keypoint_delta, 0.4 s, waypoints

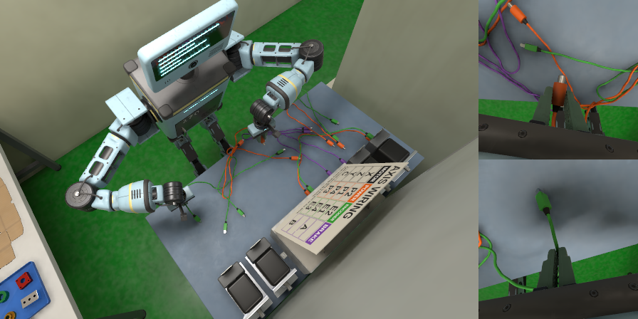R -315 1104 328, -7 99 11, -83 0 -56, 4. L 32 1039 604, 1 100 0, -86 1 -50, 19. Base. Camera 1198, -6 90 43, 100 7 0

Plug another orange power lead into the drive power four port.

R481540523501499503505499514 L500500500517500510484500490 B500500500
